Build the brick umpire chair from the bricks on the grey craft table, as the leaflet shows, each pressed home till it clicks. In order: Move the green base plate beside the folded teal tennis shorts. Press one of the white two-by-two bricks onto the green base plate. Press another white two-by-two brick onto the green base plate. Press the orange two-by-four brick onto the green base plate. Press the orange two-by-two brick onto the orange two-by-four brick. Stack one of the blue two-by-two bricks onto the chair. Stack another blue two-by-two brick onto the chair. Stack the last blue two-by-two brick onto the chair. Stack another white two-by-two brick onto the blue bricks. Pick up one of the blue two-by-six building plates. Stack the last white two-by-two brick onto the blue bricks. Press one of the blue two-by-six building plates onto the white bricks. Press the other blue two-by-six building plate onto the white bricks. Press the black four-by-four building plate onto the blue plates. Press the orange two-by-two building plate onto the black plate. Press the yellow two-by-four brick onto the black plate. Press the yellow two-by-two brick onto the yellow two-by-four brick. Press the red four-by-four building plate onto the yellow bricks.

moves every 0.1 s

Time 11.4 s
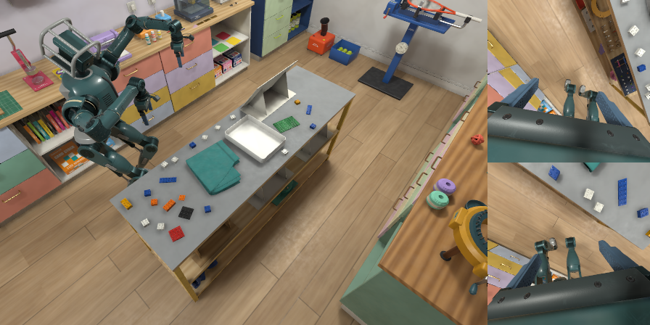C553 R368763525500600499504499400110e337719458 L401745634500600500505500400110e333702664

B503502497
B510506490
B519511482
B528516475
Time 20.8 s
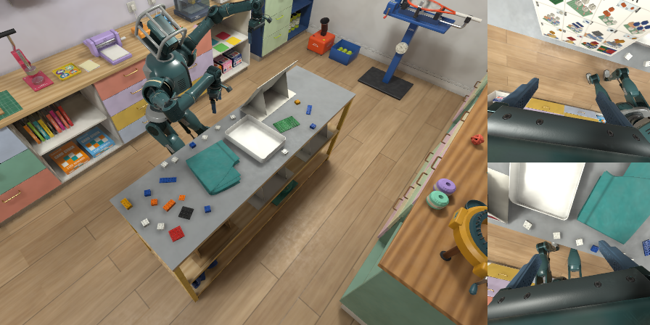C553 R461763550499600499483499402110e416719491 L518731677500600500437500423110e452704701

B500502506
B501502506
B501502505
B501502505
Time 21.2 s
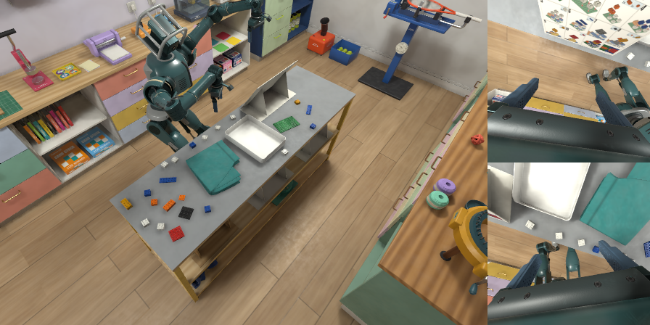C553 R462763552499600499484499401110e419719493 L517731681500600500438500422110e451704703

B501502505
B501501504
B500501503
B500501502
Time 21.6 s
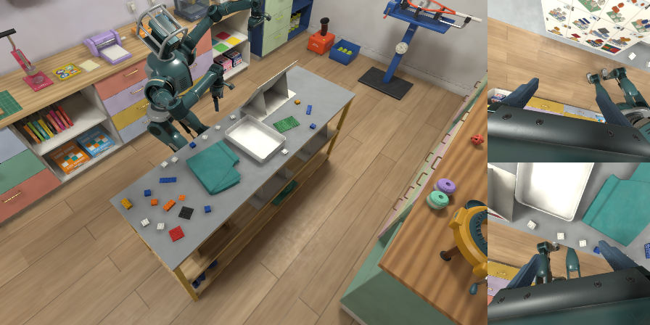C553 R463762554499600499485499401110e421719494 L517731683499600500439500421110e451704705

B500501502
hold
B500500501
B501501502
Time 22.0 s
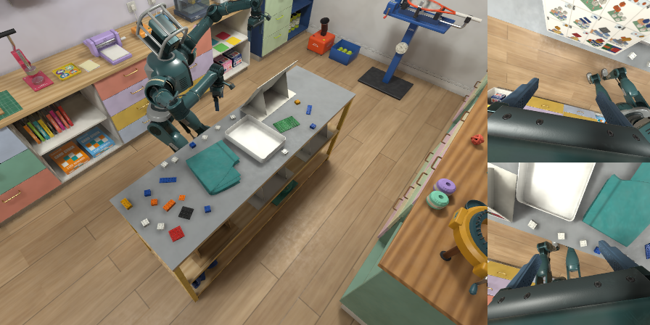C553 R464763554499600499486499401110e421719494 L517731684499600500439500421110e450704705

B502504510
B503509522
B504511528
B503509521
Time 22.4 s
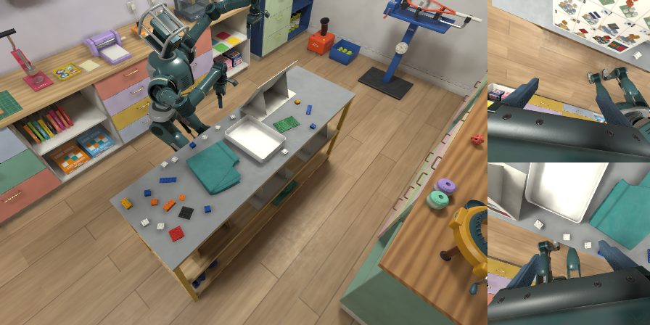C553 R467763561499600499490499400110e429719500 L515731692500600500443500418110e447704712

hold
hold
hold
hold
